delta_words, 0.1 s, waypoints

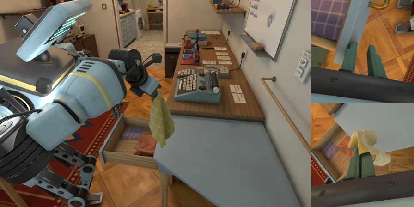R -17 337 569, 35 82 46, 72 8 -69, 2. L -297 759 1003, 17 88 -45, -97 23 8, 20. Base. Camera 1459, -2 55 84, 100 4 0

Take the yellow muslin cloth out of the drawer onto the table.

R right 1 away 1 tipaway 0 open 1 L right 27 down 1 near 4 tipaway 0 open 1 B500500500
